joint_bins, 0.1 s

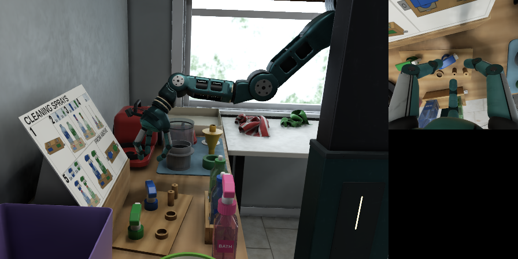R joints -84 36 60 33 -61 121, 84 578 183, 2 17 -99, 69 -72 -11, 50, tips 0 -33 153, 29 17 152, -29 17 152. Torso joints 797. Base. Camera -972 504 602, 95 -6 -30, -5 -100 3

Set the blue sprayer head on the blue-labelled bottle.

128 129 128 129 125 127 86 128 128 128 128 128 128 128 128 128 120 128 128 128
